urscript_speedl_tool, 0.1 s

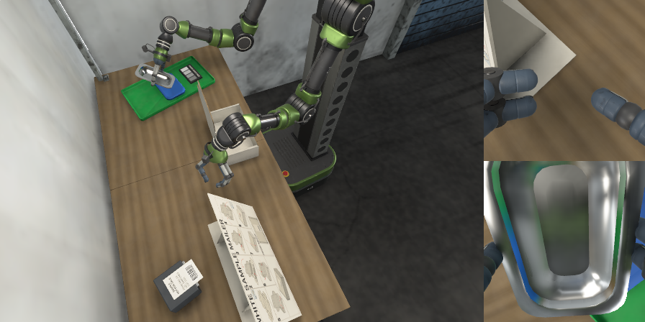R -457 966 1071, -42 90 -14, 7 19 98, 102, tips 0 -59 146, 12 60 147, -12 60 147. L -150 938 471, -15 75 -65, -89 18 42, 40, tips 0 29 130, 12 -28 131, -12 -28 130. Base. Camera 1114, -4 86 52, 100 5 0

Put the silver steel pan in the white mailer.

speedl(in_tool([-0.082, -0.018, -0.078, -0.06, 0.57, -1.66]), a=5) # right
rq_move(79) # right
set_thumb([0.000, 0.000, 0.000]) # right
set_index([0.000, 0.000, 0.000]) # right
set_middle([0.000, 0.000, 0.000]) # right
speedl(in_tool([0.000, 0.000, 0.000, 0.00, 0.00, 0.00]), a=5) # left
rq_move(174) # left
set_thumb([0.000, 0.000, 0.000]) # left
set_index([0.000, 0.000, 0.000]) # left
set_middle([0.000, 0.000, 0.000]) # left
set_base([0.000, 0.000, 0.00])
